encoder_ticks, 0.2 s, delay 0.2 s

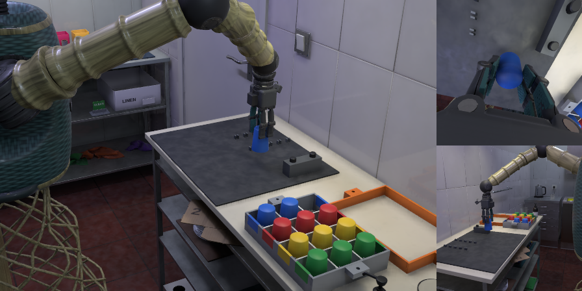R joints 121 19 44 94 -58 -57 42, 787 -47 144, 0 0 -100, 21 -98 0, 45. Torso joints 688. Base. Camera 227 -1512 841, 25 87 -44, 96 -27 1
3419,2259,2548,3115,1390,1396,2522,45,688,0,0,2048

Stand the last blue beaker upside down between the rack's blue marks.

3434,2352,2512,3126,1369,1384,2444,42,688,0,0,2048
